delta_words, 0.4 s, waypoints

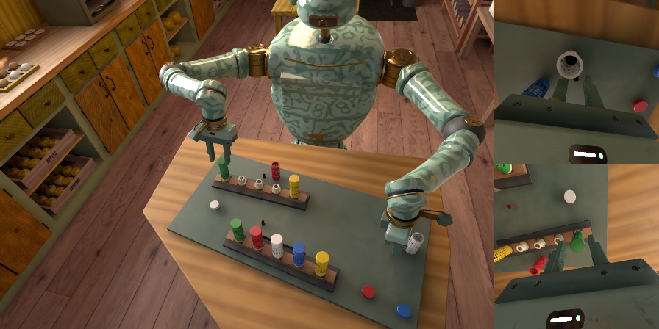R -157 667 642, -6 98 -17, -93 0 36, 42. L 319 774 379, 15 99 -9, -52 0 -86, 28. Base. Camera 808, -8 74 67, 99 11 0

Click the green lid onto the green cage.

R right 0 close 32 L right 0 B500500500
